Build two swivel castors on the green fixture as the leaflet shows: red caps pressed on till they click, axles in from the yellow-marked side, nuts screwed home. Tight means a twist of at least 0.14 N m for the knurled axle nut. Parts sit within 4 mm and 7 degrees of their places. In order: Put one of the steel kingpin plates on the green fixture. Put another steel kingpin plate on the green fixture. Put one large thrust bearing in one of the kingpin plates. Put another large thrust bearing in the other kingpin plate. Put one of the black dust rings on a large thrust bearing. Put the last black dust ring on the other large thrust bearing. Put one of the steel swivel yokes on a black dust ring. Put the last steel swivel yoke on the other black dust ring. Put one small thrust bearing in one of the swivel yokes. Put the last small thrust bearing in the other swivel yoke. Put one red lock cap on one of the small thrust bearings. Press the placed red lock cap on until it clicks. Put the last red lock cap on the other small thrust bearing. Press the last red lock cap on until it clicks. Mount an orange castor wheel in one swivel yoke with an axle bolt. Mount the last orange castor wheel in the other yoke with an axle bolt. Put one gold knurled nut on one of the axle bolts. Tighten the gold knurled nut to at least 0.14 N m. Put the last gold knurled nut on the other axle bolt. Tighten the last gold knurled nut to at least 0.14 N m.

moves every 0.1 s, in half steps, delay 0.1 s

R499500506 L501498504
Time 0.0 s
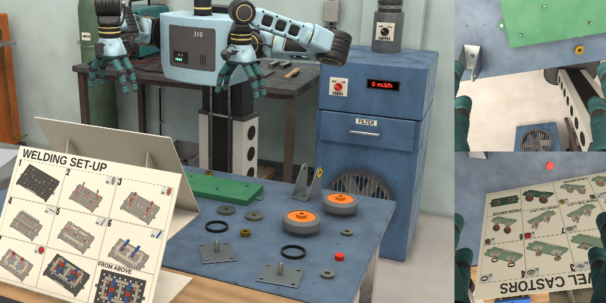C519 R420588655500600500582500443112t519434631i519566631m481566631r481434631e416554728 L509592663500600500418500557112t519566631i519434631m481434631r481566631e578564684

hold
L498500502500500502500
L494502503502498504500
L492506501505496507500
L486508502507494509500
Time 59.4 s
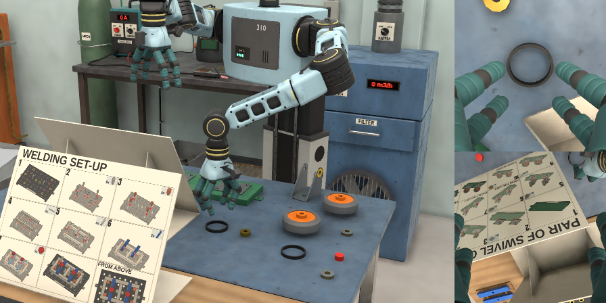C519 R455575616500600501571500430112t519434631i519566631m481566631r481434631e465542689 L494654601500600500419500442043t519530631i519471631m481471631r481530631e563566602

L499536506
L499548506
L499548506
L499542504
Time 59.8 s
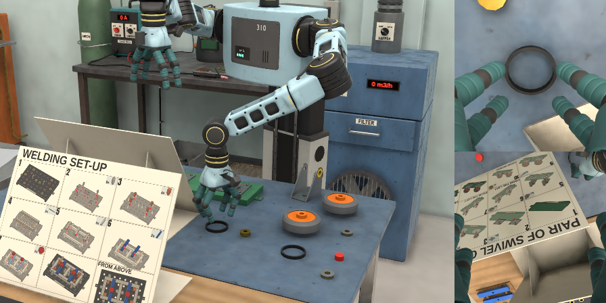C519 R455575616500600501571500430112t519434631i519566631m481566631r481434631e465542689 L494660601500600500419501442043t519530631i519471631m481471631r481530631e561568602

L499530504
L501520504t500495500i500504500m500505500r500495500
L501512504
L500506502i500504500
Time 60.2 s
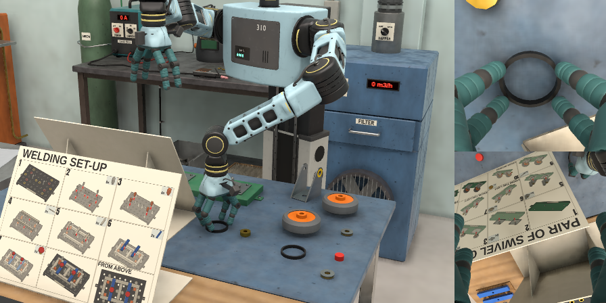C519 R455575616500600501571500430112t519434631i519566631m481566631r481434631e465542689 L493666601500600500419501442040t519528631i519472631m481472631r481528631e559572603

Lt500496500i500505500m500505500r500496500
Lt500495500r500496500
Lr500495500
Lt500495500i500505500m500505500
Lt500499500i500505500m500501500r500495500
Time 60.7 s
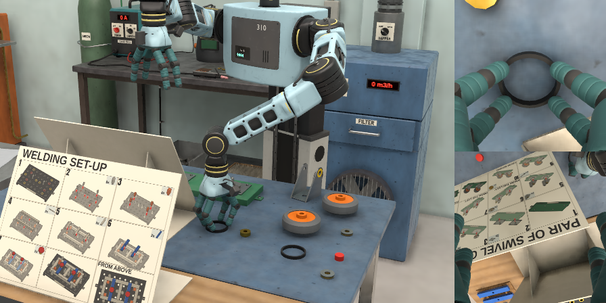C519 R455575616500600500571500430112t519434631i519566631m481566631r481434631e465542689 L493666601500600500419500442034t519524631i519474631m481474631r481525631e559572603

Li500501500r500495500
Lt500497499i500504499m500504499r500497499
Lt500492498i500512497m500512497r500489497
Lt500487496i500519494m500520494r500482494
Lt500486496i500522493m500522493r500479493
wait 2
L502500502
L502494504
L508482515500502500500
L512468529502506502500
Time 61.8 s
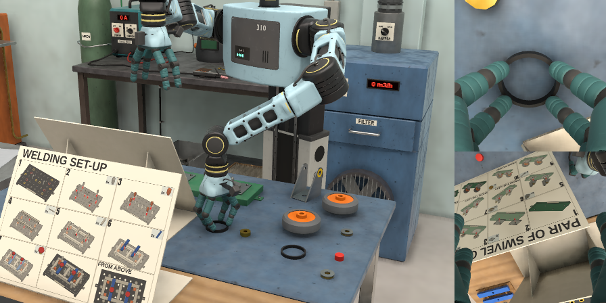C519 R455575616500600501571500430112t519434631i519566631m481566631r481434631e465542689 L493665601500600500419500442034t519524631i519474631m481474631r481523631e559572603

L515454557506510501500
L515448583510516499500
L502448611510520499500
L486454631512524497500
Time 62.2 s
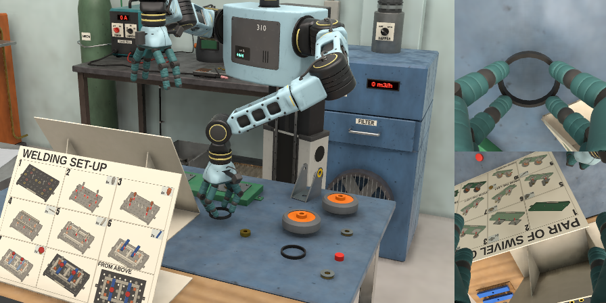C519 R455575616500600501571500430112t519434631i519566631m481566631r481434631e465541689 L496658611500600503415501447034t519524631i519474631m481474631r481523631e563569602

L459462640510528497500e437492510
L440468645505528495500
L424472645501528496500
L417472644498528496500
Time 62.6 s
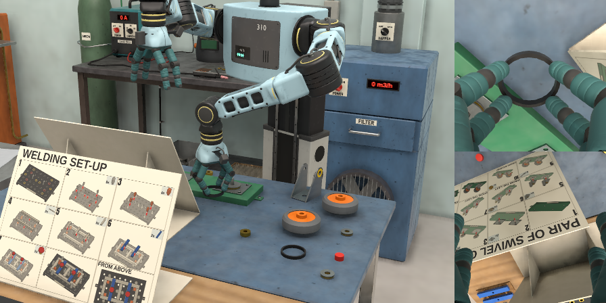C519 R455575616500600501571500430112t519434631i519566631m481566631r481434631e464541689 L490653630502600507409505459034t519524631i519474631m481474631r481523631e555567603

L415474642496528499500
L415476642494528503500
L417480640495528505500
L420484635493526507500
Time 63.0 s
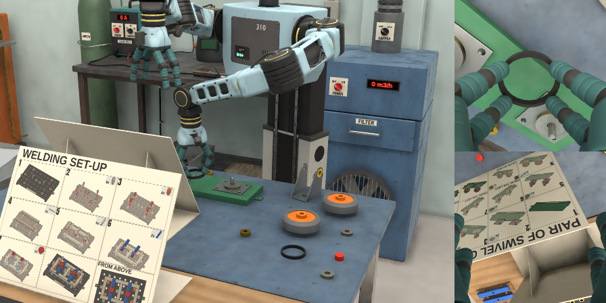C519 R455575616500600501571500430112t519434631i519566631m481566631r481434631e465541689 L474648656504600504403505476033t519524631i519474631m481474631r481523631e534568612

L432492617495522509500
L446502596495518509500
L464510563
L480514537499506504500
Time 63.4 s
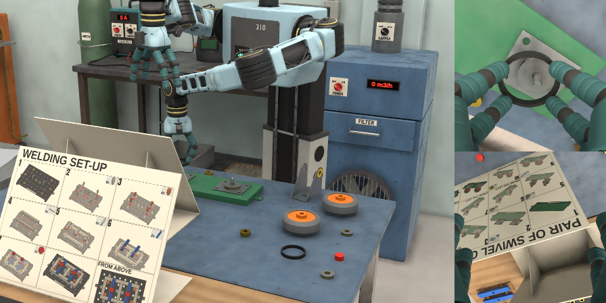C519 R454575616500600501571500430112t519434631i519566631m481566631r481434631e465541689 L463647675502600500401502488034t519524631i519474631m481474631r481523631e519570626

hold
hold
L500502502
L500500502500500502500
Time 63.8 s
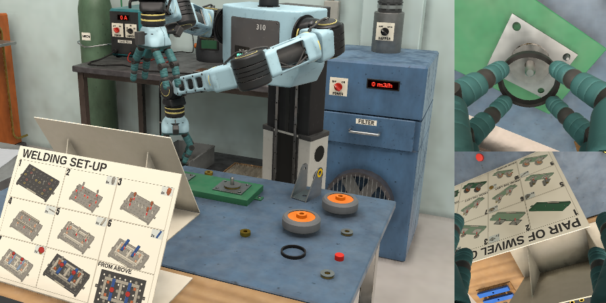C519 R454575616500600500571500430112t519434631i519566631m481566631r481434631e464541689 L461649678500600500400500490034t519524631i519474631m481474631r481523631e516571630

hold
hold
L502506498
L502516498504502501500
L503526494512502500500
